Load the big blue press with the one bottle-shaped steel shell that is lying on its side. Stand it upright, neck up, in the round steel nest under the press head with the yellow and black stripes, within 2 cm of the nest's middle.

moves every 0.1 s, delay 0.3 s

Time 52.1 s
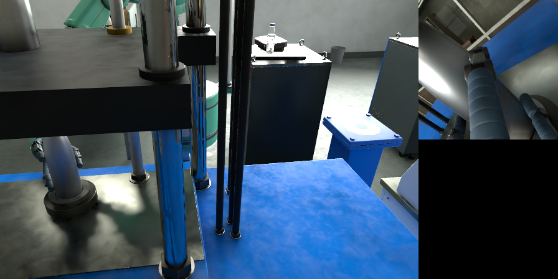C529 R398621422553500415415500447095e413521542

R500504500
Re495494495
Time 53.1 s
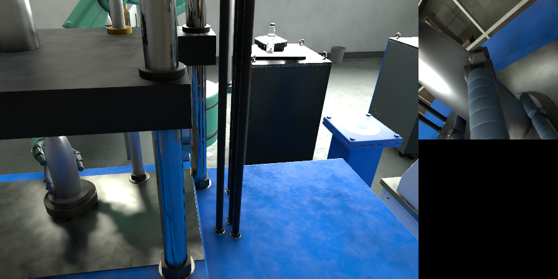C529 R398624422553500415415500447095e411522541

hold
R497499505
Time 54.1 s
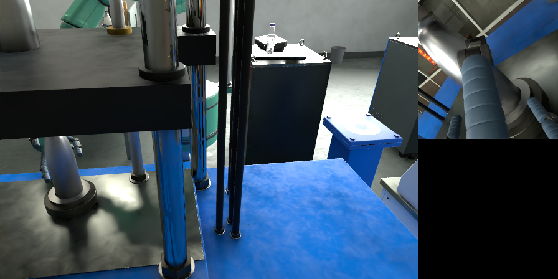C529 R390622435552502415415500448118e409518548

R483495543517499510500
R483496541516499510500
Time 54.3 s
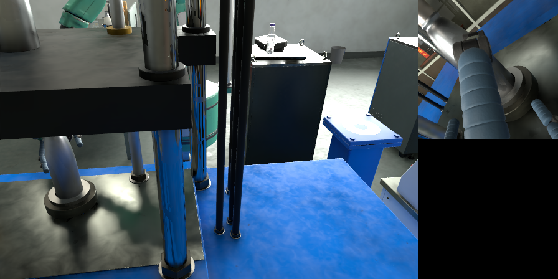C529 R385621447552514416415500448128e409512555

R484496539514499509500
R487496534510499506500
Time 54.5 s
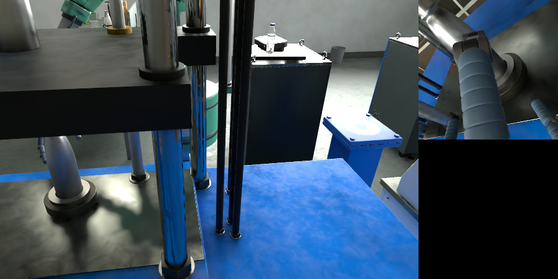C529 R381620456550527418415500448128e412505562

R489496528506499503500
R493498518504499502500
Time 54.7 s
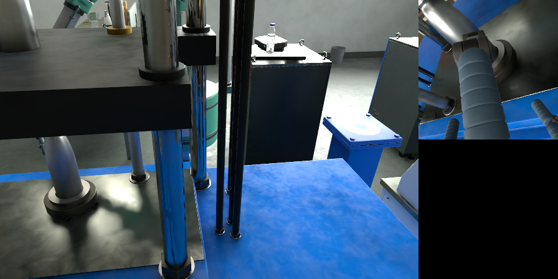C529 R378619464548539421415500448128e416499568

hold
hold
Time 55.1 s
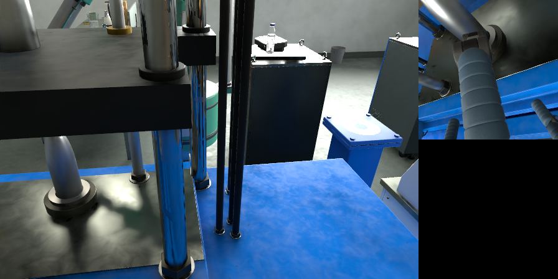C529 R374618474546547425415500447128e419493574

hold
hold
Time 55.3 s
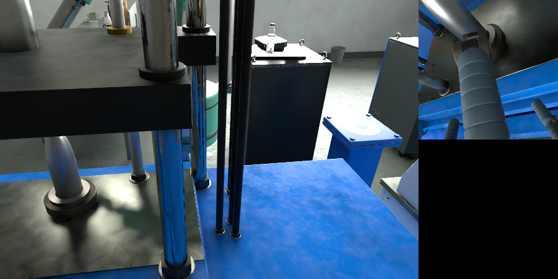C529 R374618474547547425415500447128e419493574

hold
hold
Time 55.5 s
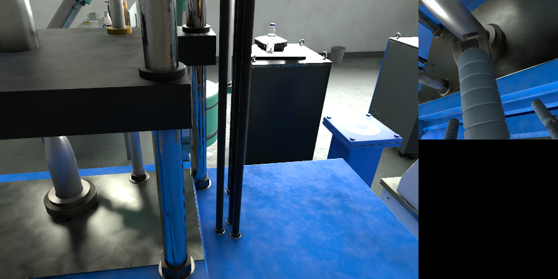C529 R374618474547547425415500447128e419493574

hold
hold
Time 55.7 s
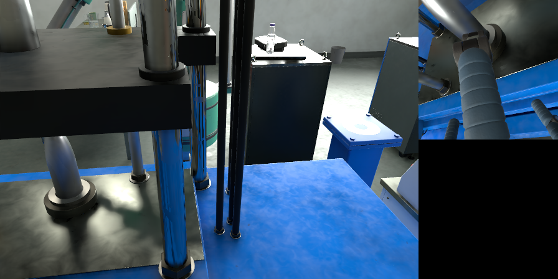C529 R374618474547547425415500447128e419493574

hold
hold
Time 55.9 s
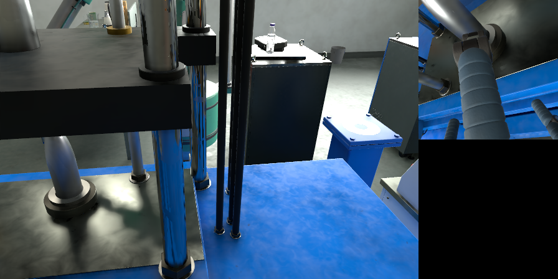C529 R374618474547547425415500447128e419493574

hold
hold
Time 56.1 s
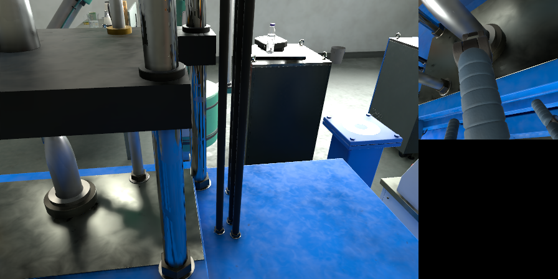C529 R374618474547547425415500447128e419493574

done
